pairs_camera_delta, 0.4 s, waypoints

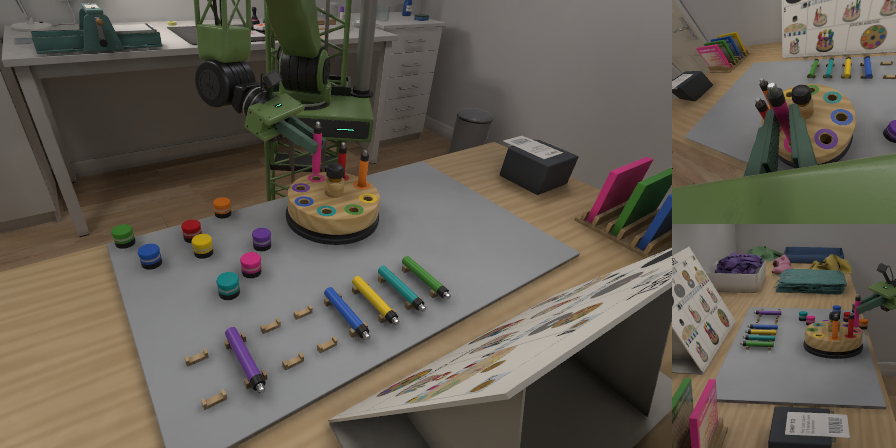R -27 -141 748, 79 58 -20, -52 46 -72, 14. Base. Camera 442, 6 -82 -57

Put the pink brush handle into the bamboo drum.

position x=+0 y=+4 z=+3 rotation rx=+0.1 ry=-0.1 rz=-0.1 grip=-14 | base forward=+0 left=+0 turn_left=+0.0
